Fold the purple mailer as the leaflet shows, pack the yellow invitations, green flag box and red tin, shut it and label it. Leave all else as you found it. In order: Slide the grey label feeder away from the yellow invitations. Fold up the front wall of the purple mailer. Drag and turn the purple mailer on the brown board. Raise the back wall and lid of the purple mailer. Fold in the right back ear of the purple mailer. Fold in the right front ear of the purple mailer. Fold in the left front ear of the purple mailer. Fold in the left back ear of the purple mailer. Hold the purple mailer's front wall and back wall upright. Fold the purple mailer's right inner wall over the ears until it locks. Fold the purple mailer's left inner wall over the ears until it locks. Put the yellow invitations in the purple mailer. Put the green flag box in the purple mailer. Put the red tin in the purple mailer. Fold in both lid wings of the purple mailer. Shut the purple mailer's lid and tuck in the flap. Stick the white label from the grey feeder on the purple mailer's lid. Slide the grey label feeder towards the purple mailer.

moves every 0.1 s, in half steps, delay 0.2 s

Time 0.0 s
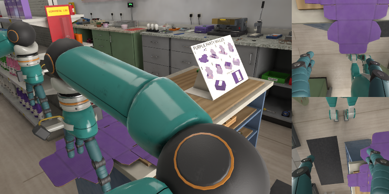C523 R464575344500600501437499578126t500425646i512574647m488574647e511532287 L409572411500600500563499422126t500575645i512426647m488426647e340540423

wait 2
L504502498498500498500
L508502494496500496500
L514504490494500494500
L520506486492502492500
L526508482490502490500
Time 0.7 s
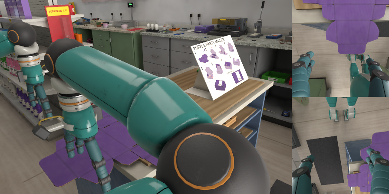C523 R464575344500600501437499578126t500425646i512574647m488574647e511532287 L411573410502600498563497422126t500575645i512426647m488426647e340540423

L530508478488500488500
L536506472484500486500
L540504470482500482500
L546504468480498480500
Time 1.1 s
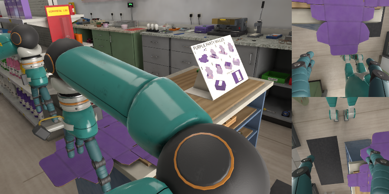C523 R464575344500600501437499578126t500425646i512574647m488574647e511532287 L418574405511599488561483423126t500575645i512426647m488426647e341540423

L550502464476496478500
L554498460474496476500
L556494460474494476500e500498500
L560490462472492474500e502496500
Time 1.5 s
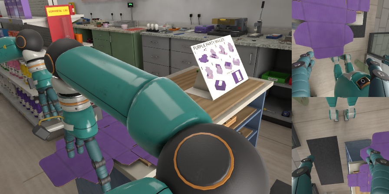C523 R464575344500600501437499578126t500425646i512574647m488574647e511532287 L429574396527592471558461429126t500575645i512426647m488426647e342541424

L564482464468488472500e504498500
L564480468466486472500
L566474472466484472500
L568468480466480470500
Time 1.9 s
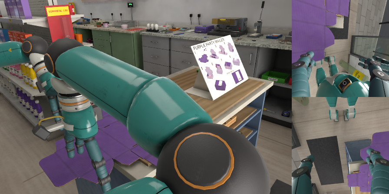C523 R464575344500600501437499578126t500425646i512574647m488574647e511532287 L443570387546576454553435446126t500575645i512426647m488426647e343541424

L568464488464476470500
L568462500462472472500
L566460512462470472500e504500502
L564460526464466472500e504498500
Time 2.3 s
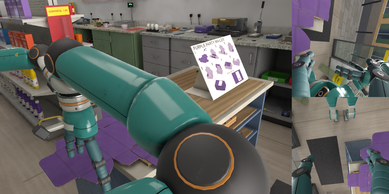C523 R464575344500600501437499578126t500425646i512574647m488574647e511532287 L456563384565554447546416471126t500575645i512426647m488426647e344541425

L560460538464462472500e504502502
L558460548462460474500e508502504
L554460554462458476500
L554458552462458478500
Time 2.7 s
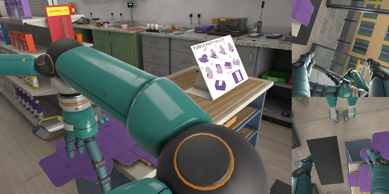C523 R464575344500600501437499578126t500425646i512574647m488574647e511532287 L471554391586525456531405507126t500575645i512426647m488426647e346542426

L552456544462460482500
L550464534464466488500e540494508
L544476524466470496500e542502510
L540496520468472504500e542504510
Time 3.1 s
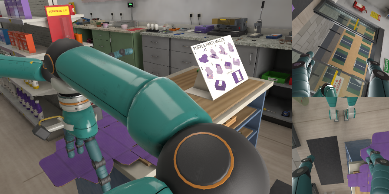C523 R464575344500600501437499578126t500425646i512574647m488574647e511532287 L484543402598501482509411544126t500575645i512426647m488426647e353541427

L534506516470474508500e542502508
L528516516470476514500e538502506
L520524514470476518500e534502504
L514528510470478520500e530504504
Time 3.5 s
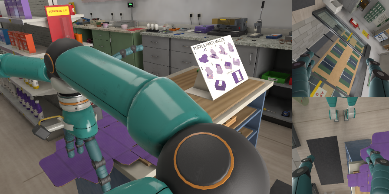C523 R464575344500600501437499578126t500425646i512574647m488574647e511531287 L492545407600506501504424565126t500575645i512426647m488426647e362541429

L506530504470482522500e526506504
L498534504470484526500e522504502
L492538506470482528500e516502502
L486544508468480530500e516504502
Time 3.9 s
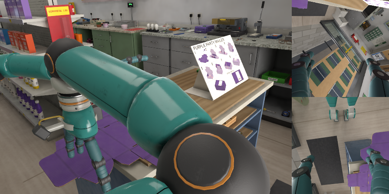C523 R464575344500600501437499578126t500425646i512574647m488574647e511531287 L493552409596525512505441580126t500575645i512426647m488426647e368542429

L478548514466478532500e512504502
L470554520466474534500e508504502
L462558522466472538500e510506502
L456558522466470538500e508506502
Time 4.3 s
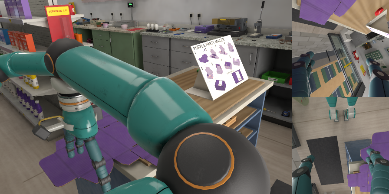C523 R464575344500600501437499578126t500425646i512574647m488574647e511531287 L488563412584551518502463593126t500575645i512426647m488426647e371543430

L452550518468472536500e506506502
L452546512470474534500
L454540506474478530500
L456532502478482528500
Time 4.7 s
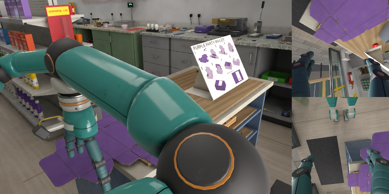C523 R464575344500600501437499578126t500425646i512574647m488574647e511531287 L478575416562576518489486598126t500575645i512426647m488426647e372544430

L460524498482484526500e506506502
L466520496484486522500
L470516496488490518500
L476510496490494514500
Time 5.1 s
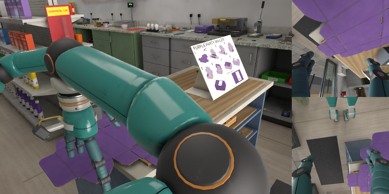C523 R464575344500600501437499578126t500425646i512574647m488574647e511531287 L468581415545589513479497598126t500575645i512426647m488426647e373545430

L484506498492496510500
L490504498496496508500
hold
hold
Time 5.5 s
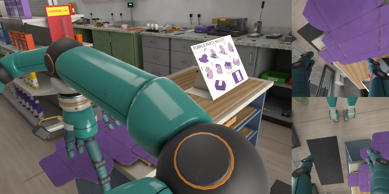C523 R464575344500600501437499578126t500425646i512574647m488574647e511531287 L464583415537592509476500597126t500575645i512426647m488426647e372545430

hold
Lt500503499i500497499m500497499
Lt500511494i500489495m500489495
Lt500520487i500479488m500479488
Lt500523482i500476484m500476484
Lt500519484i500481486m500481486
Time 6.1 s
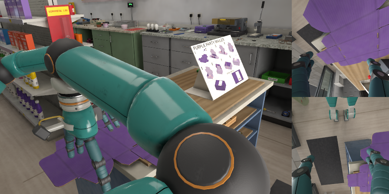C523 R464575344500600501437499578126t500425646i512574647m488574647e511531287 L464583415536593510475500597126t500581643i512420644m488420644e373545430

Lt500510490
Lt500504496
hold
hold
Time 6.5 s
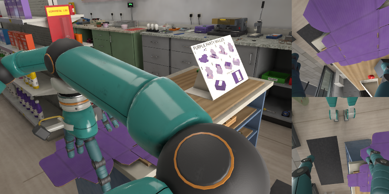C523 R464575344500600501437499578126t500425646i512574647m488574647e511531287 L464583415536593510475500597126t500601626i512400630m488400630e373545430

hold
B500502499
B499503498
B499505497
B498506496
B498507495
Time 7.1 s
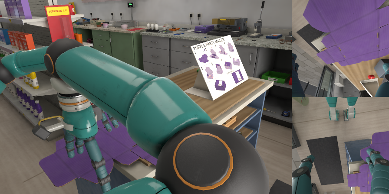C523 R464575344500600501437499578126t500425646i512574647m488574647e510531287 L464583415536593509475500597126t500602625i512398629m488398629e373545431

B498509494
B498510494
B497512493
B497513492
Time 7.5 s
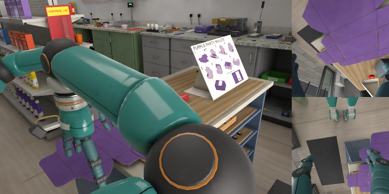C523 R462575345500600501438499579126t500425646i512574647m488574647e507531287 L463583416536593509477500597126t500602625i512398629m488398629e372545434

B496514490
B496516490
B496517489
B496518488
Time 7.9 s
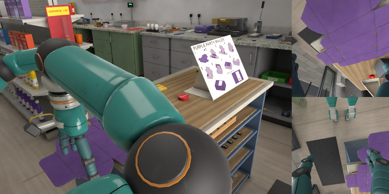C523 R458575346500600501441499580126t500425646i512574647m488574647e502531288 L461583417536593508480500598126t500602625i512398629m488398629e371545438

B495519487
B495521487
B495522486
B495524485
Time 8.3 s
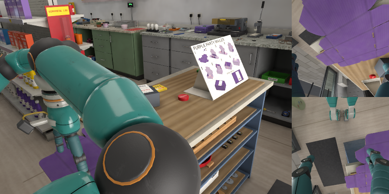C523 R454575349500600501444499583126t500425646i512574647m488574647e495531289 L459583420537593507483500599126t500602625i512398629m488398629e370545444

B494525484
B494526484
B494527483
B493528482
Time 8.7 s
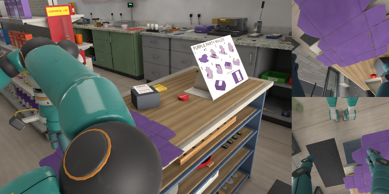C523 R448575353500600501447499585126t500425646i512574647m488574647e486531291 L457583423537593505488500599126t500602625i512398629m488398629e368545451

B493529481
B493530481
B493531480
B493532479
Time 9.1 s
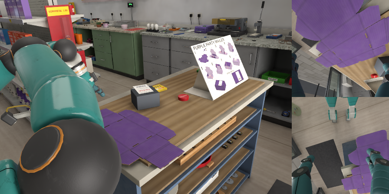C523 R441575357500600501452499588126t500425646i512574647m488574647e476531293 L454583427537593503493500600126t500602625i512398629m488398629e367545460

B492533479
B492533479
B492534478
B492535477
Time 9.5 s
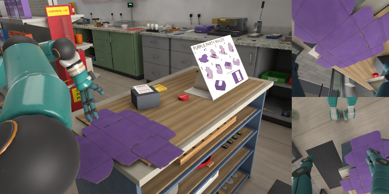C523 R434575362500600501458499591126t500425646i512574647m488574647e464531296 L451583431537593500500500600126t500602625i512398629m488398629e366545470

B492536477
B492537477
B491538476
B491538475
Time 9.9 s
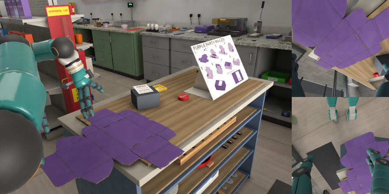C523 R426575369500600501464499593126t500425646i512574647m488574647e452531301 L448583437537593498507500600126t500602625i512398629m488398629e366545481

B491538475
B491539475
B491540475
B491540474
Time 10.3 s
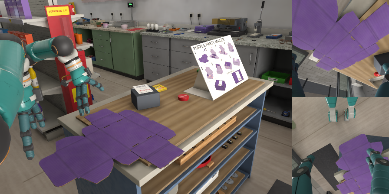C523 R419575375500600501470499596126t500425646i512574647m488574647e442531305 L445583441537593495513500599126t500602625i512398629m488398629e367545490

B491540474
B491541474
B491541474
B491541474
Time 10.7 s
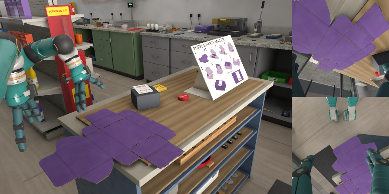C523 R412575384500600501478499598126t500425646i512574647m488574647e429531312 L443583448536593493521500598126t500602625i512398629m488398629e369545502

B491541474
B491541474
B491541473
B490542473
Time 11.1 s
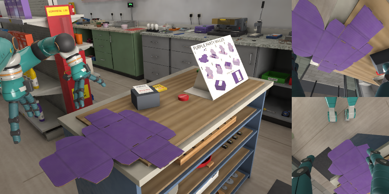C523 R404575395500600501487499599126t500425646i512574647m488574647e413531323 L441583455536593489530500596126t500602625i512398629m488398629e372545518

B490542473
B491541474
B491541474
B491541474
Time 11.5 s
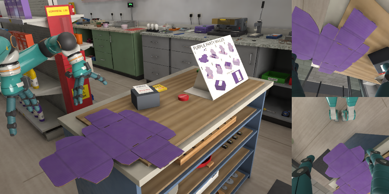C523 R398575403500600501494499600126t500425646i512574647m488574647e404531330 L440583461535593487536500593126t500602625i512398629m488398629e375545527

B491541474
B491540474
B491540474
B491539475
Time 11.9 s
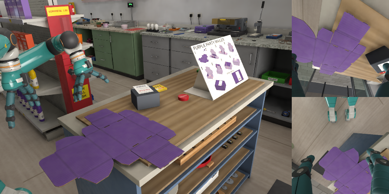C523 R392575415500600501503499600126t500425646i512574647m488574647e390531343 L439583469533593484545500590126t500602625i512398629m488398629e381545542

B491539475
B491539475
B491538475
B491538476
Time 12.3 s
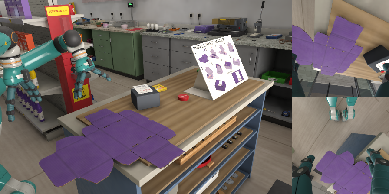C523 R389575424500600501510499600126t500425646i512574647m488574647e382531351 L438583475532593481550500586126t500602625i512398629m488398629e385545550

B492537477
B492536477
B492535477
B492535477
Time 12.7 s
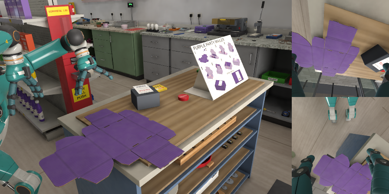C523 R385575434500600501517499599126t500425646i512574647m488574647e373531362 L438583481531593479557500582126t500602625i512398629m488398629e391545560

B492534478
B492533479
B493532480
B493531480
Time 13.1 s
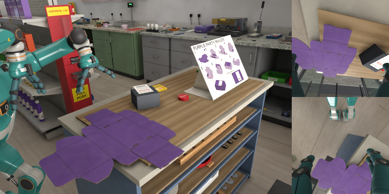C523 R382575445500600500525499597126t500425646i512574647m488574647e364531375 L439583488529593477563500578126t500602625i512398629m488398629e398545571

B493530480
B493530481
B493529482
B493527483
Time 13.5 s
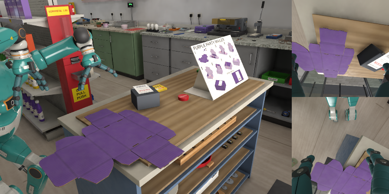C523 R381575453500600501530499595126t500425646i512574647m488574647e360531382 L440583492528593475567500574126t500602625i512398629m488398629e403545576

B494526483
B495525484
B495524485
B494522486
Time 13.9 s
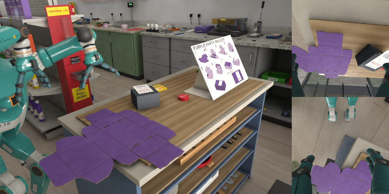C523 R380575461500600500535499593126t500425646i512574647m488574647e354531393 L441583497526593474571500570126t500602625i512398629m488398629e410545584

B495521486
B495520487
B495519488
B496517489
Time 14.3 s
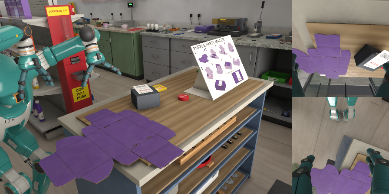C523 R379575467500600500539499592126t500425646i512574647m488574647e351531399 L442583500525593473574500567126t500602625i512398629m488398629e414545588

B496516490
B497515491
B497513491
B497512492
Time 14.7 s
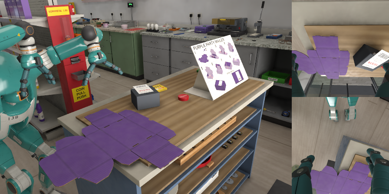C523 R379575472500600500542499591126t500425646i512574647m488574647e349531406 L443583504524593472576500564126t500602625i512398629m488398629e418545593

B497511493
B498509494
B498507495
B498506496
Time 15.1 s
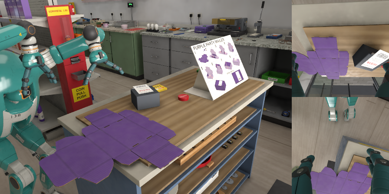C523 R379575476500600500545499590126t500425646i512574647m488574647e347531410 L444583505524593471578500563126t500602625i512398629m488398629e421545595

B499505497
B499504498
hold
B500501499
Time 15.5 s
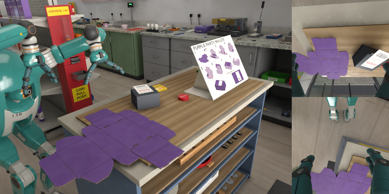C523 R379575477501600500546499589126t500425646i512574647m488574647e346531412 L444583506523593471579500562126t500602625i512398629m488398629e422545596

B501503498
B502506496
L502502502 B503511494
B504515491
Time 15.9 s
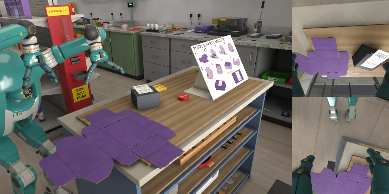C523 R379575478501600501546499589126t500425646i512574647m488574647e346531412 L444583506523593471579500561126t500602625i512398629m488398629e423545596

B505519489
B506522487
B507525485
B508528483
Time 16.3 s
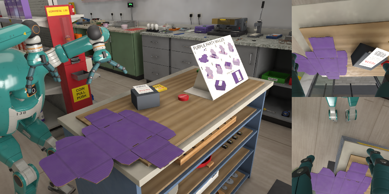C523 R383575481501600500549499587126t500425646i512574647m488574647e348531417 L449583508522593470581500559126t500602625i512398629m488398629e431545598

B509530481
B510532480
B510535479
B510536478
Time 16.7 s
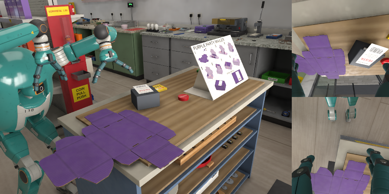C523 R389575486501600500553499585126t500425646i512574647m488574647e351531424 L457583509521593469584500555126t500602625i512398629m488398629e444545600

B511537477
B511538477
B511538477
B511537477
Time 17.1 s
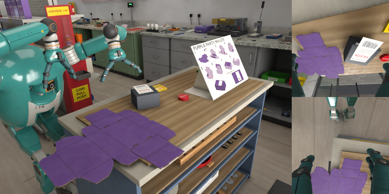C523 R398575492501600500559499581126t500425646i512574647m488574647e356531433 L466583510519593468587500549126t500602625i512398629m488398629e461545603

B511537477
B510536478
B510534479
B509532481
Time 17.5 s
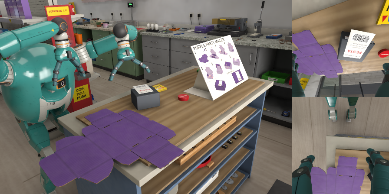C523 R406575497501600500564499577126t500425646i512574647m488574647e360531439 L476583511516593467590500543126t500602625i512398629m488398629e473545603

B509530482
B508527483
B507524485
B506521488
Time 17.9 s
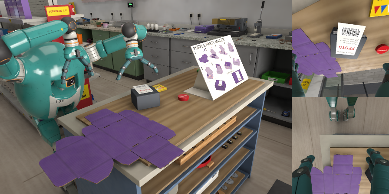C523 R414575501501600500568499573126t500425646i512574647m488574647e365531447 L485583511514593466593500538126t500602625i512398629m488398629e488545603

B505518490
B503514491
B502510494
B502505497
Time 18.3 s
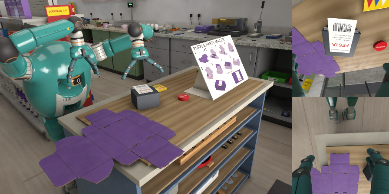C523 R421575504501600500571499570126t500425646i512574647m488574647e369531452 L491583511513593465594500534126t500602625i512398629m488398629e499545603

hold
hold
hold
hold
